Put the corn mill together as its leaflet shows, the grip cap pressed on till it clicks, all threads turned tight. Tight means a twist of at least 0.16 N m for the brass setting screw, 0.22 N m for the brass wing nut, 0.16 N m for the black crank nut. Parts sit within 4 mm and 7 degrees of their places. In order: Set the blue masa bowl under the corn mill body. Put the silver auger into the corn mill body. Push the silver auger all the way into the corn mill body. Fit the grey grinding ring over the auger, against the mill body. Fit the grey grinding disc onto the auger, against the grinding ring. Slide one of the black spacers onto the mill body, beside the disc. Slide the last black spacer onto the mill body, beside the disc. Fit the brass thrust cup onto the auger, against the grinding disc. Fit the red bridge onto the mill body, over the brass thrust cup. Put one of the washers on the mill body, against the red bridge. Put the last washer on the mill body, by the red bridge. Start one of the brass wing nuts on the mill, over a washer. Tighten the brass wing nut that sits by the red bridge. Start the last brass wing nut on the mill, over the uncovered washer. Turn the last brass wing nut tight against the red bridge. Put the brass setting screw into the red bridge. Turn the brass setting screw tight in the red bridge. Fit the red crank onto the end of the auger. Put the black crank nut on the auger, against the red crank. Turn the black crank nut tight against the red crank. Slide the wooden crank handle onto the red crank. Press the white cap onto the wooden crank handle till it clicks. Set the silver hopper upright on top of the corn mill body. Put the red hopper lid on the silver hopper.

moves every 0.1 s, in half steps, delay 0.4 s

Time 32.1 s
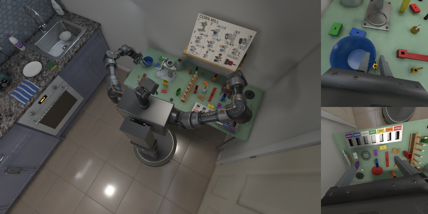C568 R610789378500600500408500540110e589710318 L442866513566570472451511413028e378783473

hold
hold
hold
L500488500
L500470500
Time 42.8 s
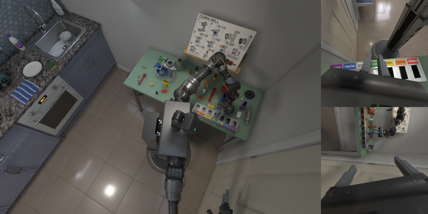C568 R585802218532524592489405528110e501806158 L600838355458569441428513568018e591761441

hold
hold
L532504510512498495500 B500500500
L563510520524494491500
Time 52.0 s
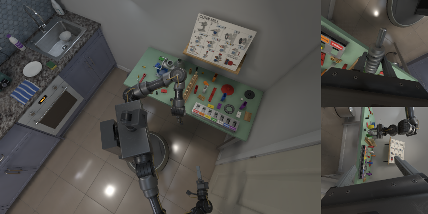C568 R543803254496524597480405523110e486806167 L515841366501597526400500503042e512738396

L504496499 B479499516
R503502497 L505496497 B489499509
hold
R504502499 L504496499
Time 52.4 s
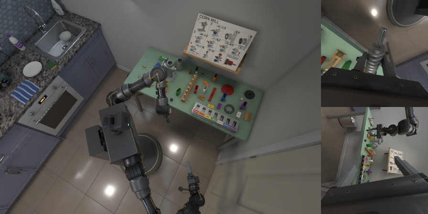C568 R527802261486524596477405520110e481806168 L488840369498597526400500492042e482738399

hold
hold
hold
L496492499502500501500
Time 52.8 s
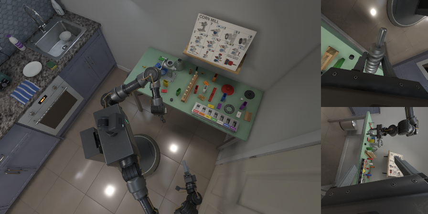C568 R523803262483524596477405519110e479806168 L481841369497597526401500490042e474738399

L498494499
hold
hold
hold
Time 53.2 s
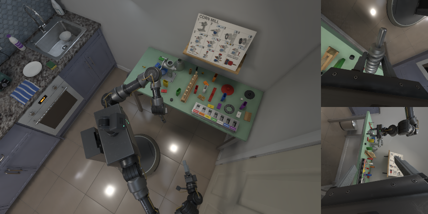C568 R524803262483524596477405519110e479806168 L481841369497597526401500490042e474738399

L495496509501492498500e494490506
L493496521500484494500e488490517
L493498527500478494500e486492529
L493498529500476494500e488500532
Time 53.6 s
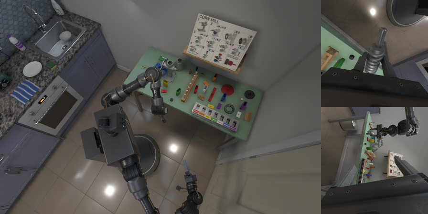C568 R524803262483524596477405519110e479806168 L481841369496596526401499490042e474738399

L490500537499472491500e481498538
L488500544497466489500e475502553
L486500550497462489500e469500557
L485502552499460489500e471506558
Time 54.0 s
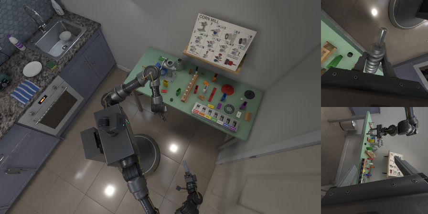C568 R524803262483524596477405519110e479806168 L480841372497597525402502480042e472737403

L486502550499460489500e468502555
L485502548497460491500e464504553
L485502548497460491500e461506555
L482502549497460491500e459506554
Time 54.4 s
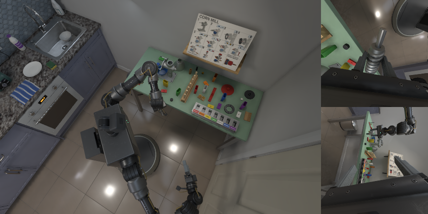C568 R524803262483524596477405519110e479806168 L478842381498598522409508458042e468739413

L482502549497460491500e456504551
L482502549496460492500e454506550
L483502547496460492500e452508550
L483502547496460492500e452510545
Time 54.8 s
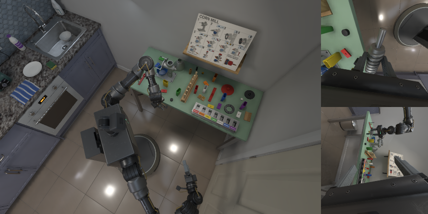C568 R524803262483524596477405519110e479806168 L476844391500598519426512434042e460741425

L483502547496460492500e448508544
L483500547496460492500e447510542
L482500549496460492500e442510542
L482500549496462492500e441510540
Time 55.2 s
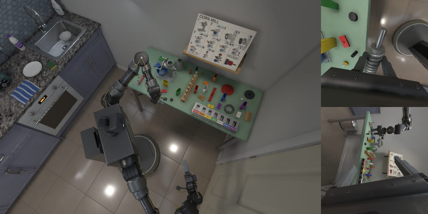C568 R524803263483524596477405519110e479806168 L473846401501599515448514415042e451743436

L482500549496460494500e440510537
L481500546496460494500e440520537
L481500546496460494500e435522538
L483498547496460494500e437518532
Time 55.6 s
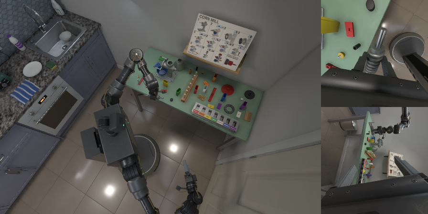C568 R524803263483524596477405519110e479806168 L469847411503599512475513404042e440746446

L484498549494460494500e434514527
L483498547493460496500e438510522
L483498547493460496500e439514520
L483496545495460496500e438524522
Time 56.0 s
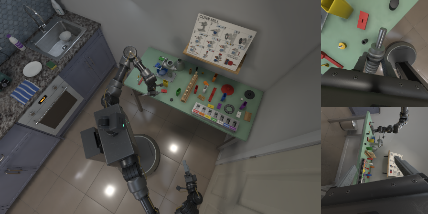C568 R524803263483524596477405519110e479806168 L466849421505599510503509401042e427750454

L485496548495460496500
L482496549493460496500
L484494549493460496500
L483494545493462496500
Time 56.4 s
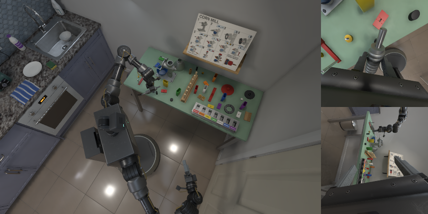C568 R524803263483524596477405519110e479806168 L463850431506600506532504405042e414754459

L489494528496474499500
hold
hold
hold
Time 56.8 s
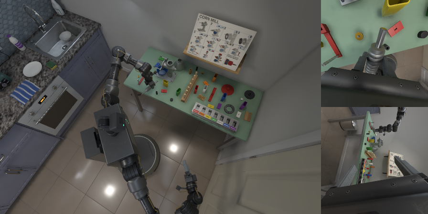C568 R524803263483524596477405520110e479806168 L459850441508600504557498418042e402759462

hold
L498494499498500499500
L497494503498498499500
L494492519496484499500
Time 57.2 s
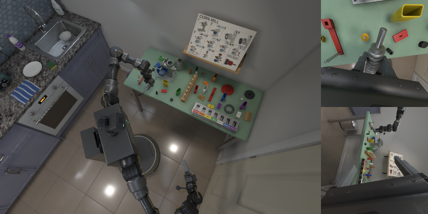C568 R524803263483524596477405520110e479806168 L458850445509600503566496425042e399760463

L488492536494470498500
L485492548490460497500
L483492551490458497500
L483490551492460498500
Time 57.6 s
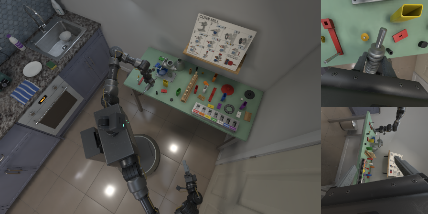C568 R524803263483524596477405520110e479806168 L458850446509600503566496425042e398761463

L487488548492460498500
L489488547492460498500
L488488549492460498500
L487488548492460498500
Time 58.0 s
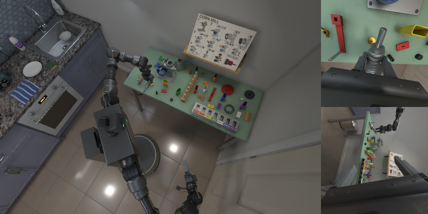C568 R524803263483524596477405519110e479806168 L456850454511599500583491444042e391763464

L488486551490460499500
L490484549490460499500
L490484549490460499500
L491484548492460499500e498496499
